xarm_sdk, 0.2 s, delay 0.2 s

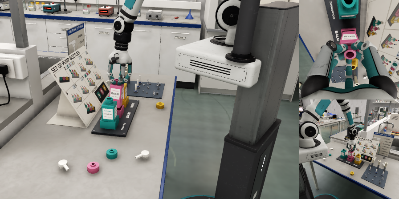R 497 165 173, 3 11 -99, 90 -44 -2, 25, tips 0 -19 145, 20 -7 146, 12 18 146, -12 16 146, -17 -5 145. Base. Camera -357 1007 633, 56 -71 -42, -77 -63 4
arm.set_servo_cartesian([496.9, 164.5, 173.0, -178.6, -6.7, 63.8])
arm.set_gripper_position(132)
arm.move_thumb(0.0, -18.8, 145.4)
arm.move_index(20.0, -6.8, 145.8)
arm.move_middle(12.4, 18.2, 146.0)
arm.move_ring(-12.2, 15.7, 145.8)
arm.move_little(-17.1, -4.6, 144.9)
base.move(0.0, 0.0, 0.0)

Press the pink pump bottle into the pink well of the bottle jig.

arm.set_servo_cartesian([496.1, 165.6, 162.8, -179.1, -6.6, 63.9])
arm.set_gripper_position(54)
arm.move_thumb(0.0, 8.2, 126.5)
arm.move_index(-17.0, 11.1, 112.8)
arm.move_middle(-12.6, -15.8, 112.0)
arm.move_ring(14.7, -13.3, 113.9)
arm.move_little(17.9, 1.4, 116.9)
base.move(-0.1, 0.1, 0.0)
